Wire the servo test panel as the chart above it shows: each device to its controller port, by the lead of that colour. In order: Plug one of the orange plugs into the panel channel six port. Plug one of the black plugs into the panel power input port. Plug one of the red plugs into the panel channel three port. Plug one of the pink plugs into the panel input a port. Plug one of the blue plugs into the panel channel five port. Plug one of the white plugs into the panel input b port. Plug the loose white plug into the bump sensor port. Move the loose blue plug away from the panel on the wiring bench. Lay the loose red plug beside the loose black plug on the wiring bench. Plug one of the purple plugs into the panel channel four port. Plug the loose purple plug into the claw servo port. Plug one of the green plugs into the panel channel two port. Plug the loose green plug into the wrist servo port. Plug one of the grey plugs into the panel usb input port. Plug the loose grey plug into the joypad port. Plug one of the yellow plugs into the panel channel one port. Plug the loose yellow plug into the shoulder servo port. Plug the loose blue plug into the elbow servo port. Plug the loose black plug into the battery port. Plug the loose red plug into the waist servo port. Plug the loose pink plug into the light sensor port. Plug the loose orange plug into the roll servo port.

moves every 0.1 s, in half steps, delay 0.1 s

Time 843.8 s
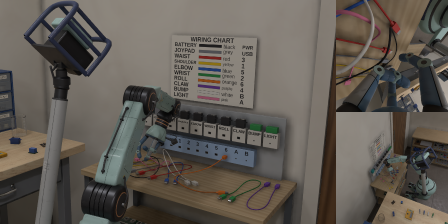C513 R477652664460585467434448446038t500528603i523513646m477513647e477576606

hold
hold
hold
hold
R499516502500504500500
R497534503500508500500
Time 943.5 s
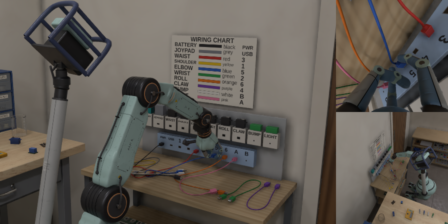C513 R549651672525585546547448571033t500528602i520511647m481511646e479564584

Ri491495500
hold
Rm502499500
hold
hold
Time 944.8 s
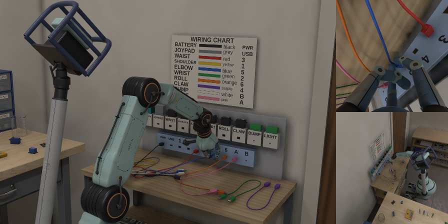C513 R549651672525585546547448571019t500528600i510506647m490506647e480565585

R506496511
R510496513i499503500m501504501
R513496516i499507500m501509501
R511498518t500500498i498512501m501515502
R511498518i499517503m499518504
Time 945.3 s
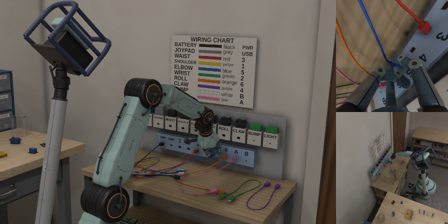C513 R551650675524586546547449572017t500528602i511500645m490499645e481566587

R510496516i500517503m497520505
hold
R510498516
R510500513503500497500
R503500505
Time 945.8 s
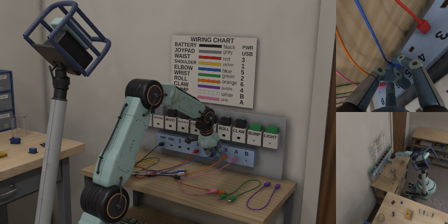C513 R551650675524586545547449572017t500528600i510501645m489500645e482567587

R497498495
R492494488
R492490485t500500502i500500501m501501499
R495492490t500499500i500493500m503496497
Ri500489499m503489496
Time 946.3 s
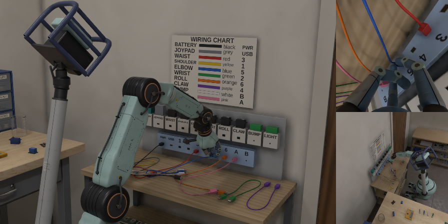C513 R549649672525585546546448571023t500528601i510511648m489511648e479564584

Rt500500499i500496499m501495499
Rm500500501
Ri507507499m491507501
Rt500500501m492506500
Ri508506500m492505500
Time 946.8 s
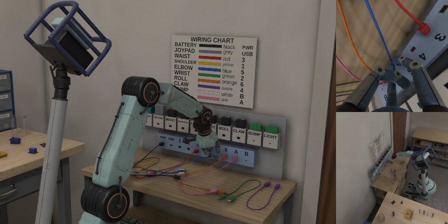C513 R549649672525585546546448571022t500528601i513506646m488507646e479564584

Rt500500502i509505501m491505501
hold
Rm495503500
hold
hold
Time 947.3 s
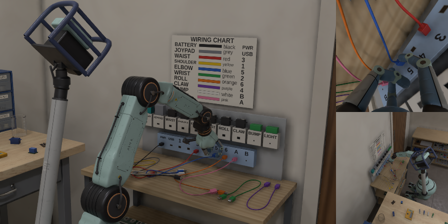C513 R549649672525585546546448571038t500528603i523513647m477513647e479564584

hold
hold
R495492493
R489482485
R478470476496504502500
R464466471493510505500
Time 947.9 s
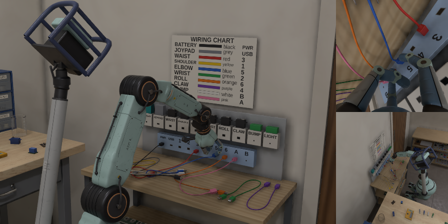C513 R547645669525586545547449571038t500528603i523513647m477513646e476562580

R446472477488518508500
R434480485482528511500
R426490494480536514500
R426494500480540517500
R423496500482542518500
